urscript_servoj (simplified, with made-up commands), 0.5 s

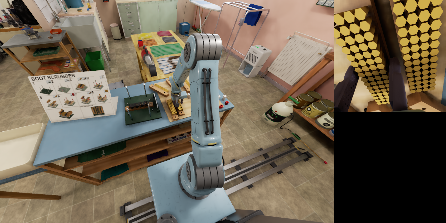R joints 14 38 7 111 -17 36 -8, 534 -78 40, 0 0 -100, 5 100 0, 44. Torso joints 484. Base. Head -19 52. Camera 11 160 665, 59 -20 -78, -32 -95 0
servoj([0.2486, 0.6695, 0.1168, 1.9355, -0.3037, 0.6340, -0.1467])
rq_move(101)
set_torso([0.484])
set_base([0.000, 0.000, 0.0000])
set_head([-0.3284, 0.9006])

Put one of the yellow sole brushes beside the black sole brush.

servoj([0.2472, 0.6972, 0.1095, 1.9414, -0.2986, 0.5915, -0.1336])
